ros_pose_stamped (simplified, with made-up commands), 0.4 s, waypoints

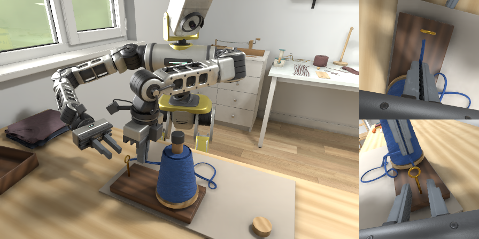R 517 -123 99, 44 85 -30, 89 -46 0, 25. L 552 -20 120, -3 -12 -99, -96 27 -1, 3. Base. Camera 1030 158 495, -88 -14 -46, -17 99 2
right_pose: {position: {x: 0.5166, y: -0.1226, z: 0.0992}, orientation: {x: -0.688, y: -0.419, z: -0.506, w: 0.307}}
right_gripper: {position: 0.0248}
left_pose: {position: {x: 0.5521, y: -0.0195, z: 0.1203}, orientation: {x: 0.602, y: -0.797, z: 0.039, w: 0.046}}
left_gripper: {position: 0.0030}
base: {forward: 0.0000, left: 0.0000, turn_left: 0.000}

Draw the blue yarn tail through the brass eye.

right_pose: {position: {x: 0.5181, y: -0.1181, z: 0.0987}, orientation: {x: -0.687, y: -0.417, z: -0.508, w: 0.310}}
left_pose: {position: {x: 0.5483, y: -0.0248, z: 0.1116}, orientation: {x: 0.599, y: -0.793, z: 0.067, w: 0.087}}
left_gripper: {position: 0.0001}
